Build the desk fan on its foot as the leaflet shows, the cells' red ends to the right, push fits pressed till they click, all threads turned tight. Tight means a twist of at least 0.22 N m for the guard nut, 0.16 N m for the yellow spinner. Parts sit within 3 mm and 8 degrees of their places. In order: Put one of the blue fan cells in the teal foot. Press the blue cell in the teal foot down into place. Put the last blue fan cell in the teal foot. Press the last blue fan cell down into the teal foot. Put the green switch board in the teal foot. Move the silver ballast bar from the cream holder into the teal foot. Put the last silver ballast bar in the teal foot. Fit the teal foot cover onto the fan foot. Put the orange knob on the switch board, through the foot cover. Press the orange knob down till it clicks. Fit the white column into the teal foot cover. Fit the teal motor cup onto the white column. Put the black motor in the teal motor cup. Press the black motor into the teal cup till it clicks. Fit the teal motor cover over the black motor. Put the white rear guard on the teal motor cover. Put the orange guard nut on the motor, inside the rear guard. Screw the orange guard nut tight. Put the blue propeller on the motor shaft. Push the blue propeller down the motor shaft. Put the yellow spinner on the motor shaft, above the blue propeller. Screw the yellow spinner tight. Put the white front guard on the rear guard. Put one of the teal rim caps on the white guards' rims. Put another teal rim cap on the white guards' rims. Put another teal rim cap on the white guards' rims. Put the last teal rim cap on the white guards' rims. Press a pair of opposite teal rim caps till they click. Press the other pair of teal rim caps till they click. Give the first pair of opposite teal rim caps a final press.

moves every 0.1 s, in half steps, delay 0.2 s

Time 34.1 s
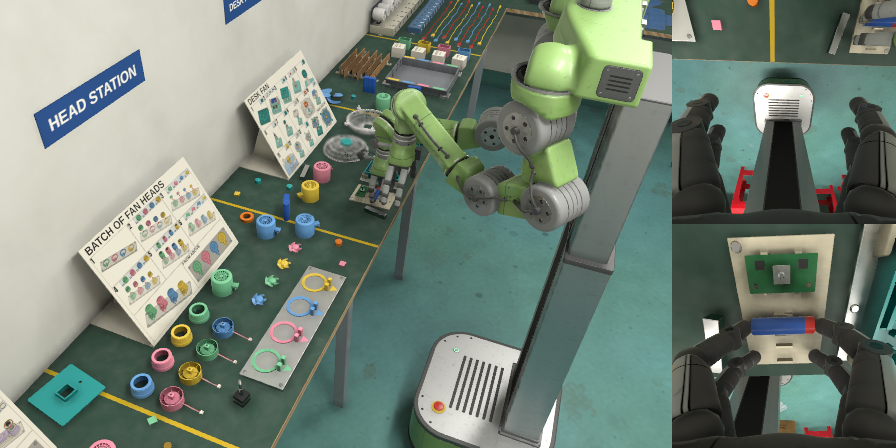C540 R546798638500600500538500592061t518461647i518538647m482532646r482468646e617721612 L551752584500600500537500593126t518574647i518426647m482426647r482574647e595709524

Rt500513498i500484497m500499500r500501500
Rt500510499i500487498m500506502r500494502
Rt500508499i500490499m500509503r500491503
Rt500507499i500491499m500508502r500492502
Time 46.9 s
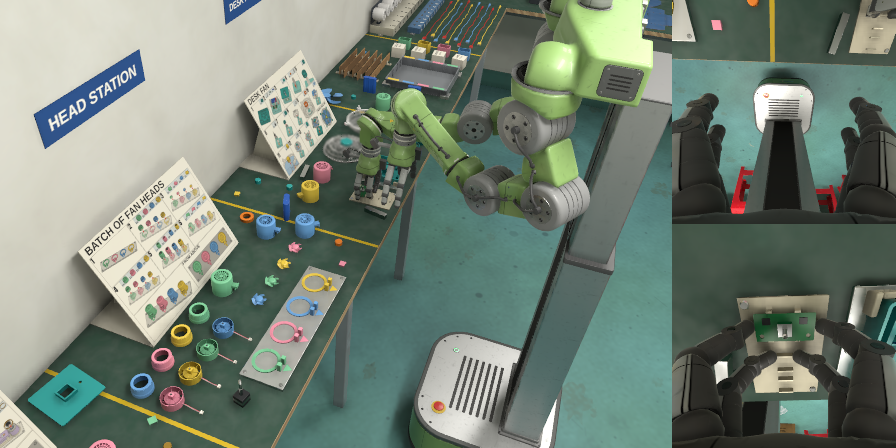C540 R534800642500600500538500592059t519464646i518539646m482517646r482484646e605718616 L551752584500600500537500593126t518574647i518426647m482426647r482574647e595709524

Rt500517497i500476495m500479491r500520491
Rt500517496i500473494m500477490r500522490
Ri500475494m500481492r500518492
Rt500517496i500474494
hold
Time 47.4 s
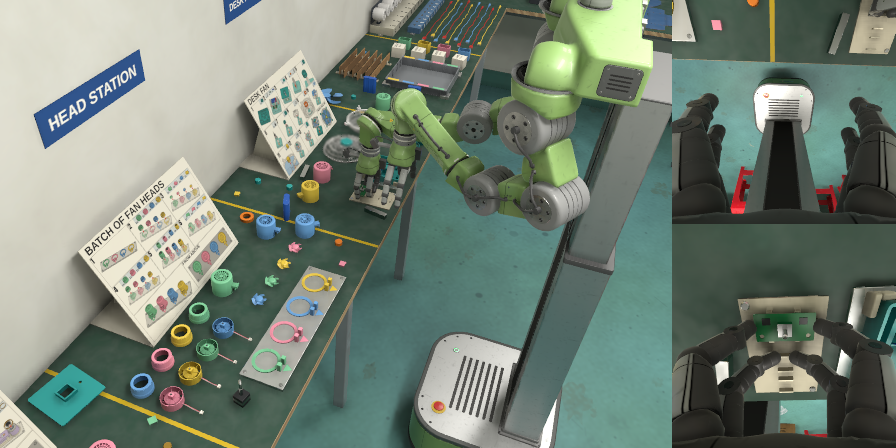C540 R534799642499600500538500592054t519466646i518537646m482513644r482488644e605718616 L551752584500600500537500593126t518574647i518426647m482426647r482574647e595709524

hold
R505484497
R508460500
R522434515
R540430533
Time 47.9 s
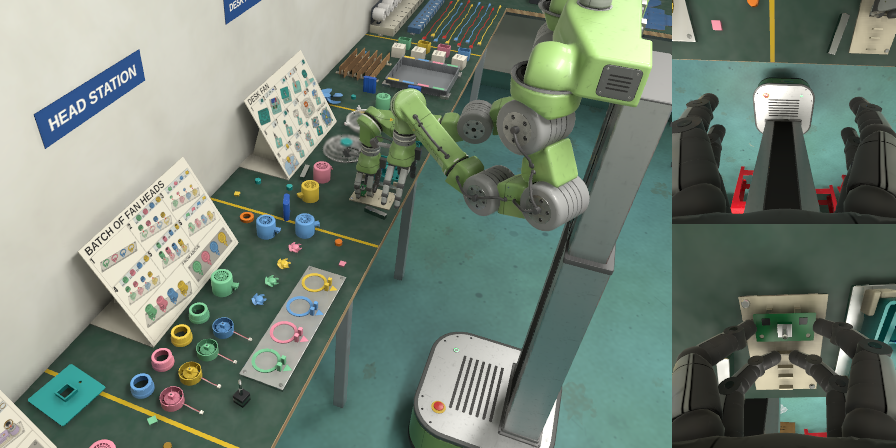C540 R535797642500600500538500592054t519466646i518536646m482507643r482495642e605718616 L551752584500600500537500593126t518574647i518426647m482426647r482574647e595709524

R561454553
R576482566
R583494574500498498500
R583496574
